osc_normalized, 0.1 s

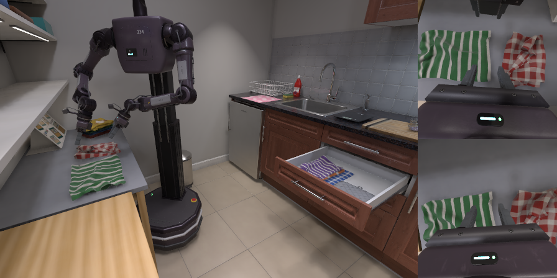R 352 -310 934, 31 -29 -90, -76 -64 -6, 49. L 239 -188 934, 45 -48 -75, -76 -64 -5, 48. Base. Camera 1168 614 1356, -90 -21 -39, -22 98 -2

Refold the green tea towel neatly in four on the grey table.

[-0.007, 0.003, -0.053, 0.000, 0.000, 0.000, 0.10, -0.007, 0.002, -0.045, 0.000, 0.000, 0.000, 0.12, 0.000, 0.000, 0.000]
